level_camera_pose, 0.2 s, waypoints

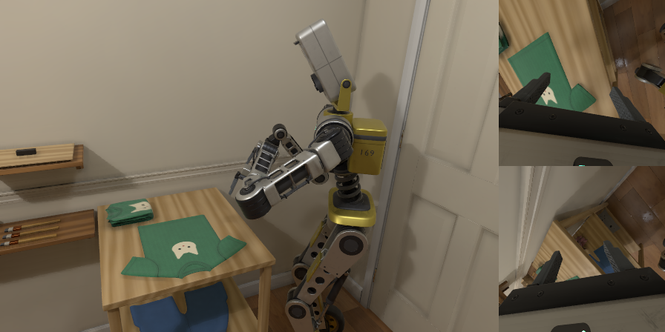R 42 569 1443, -49 87 9, 85 50 -16, 77. L 0 572 1136, -37 93 7, 91 37 -18, 110. Base. Camera 1488, 1 36 93, 100 -2 0
R510642611451587509585550484077 L500643534463593507591537482110 B500500500

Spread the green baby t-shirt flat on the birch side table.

R511642611451587509585550484077 B505500571
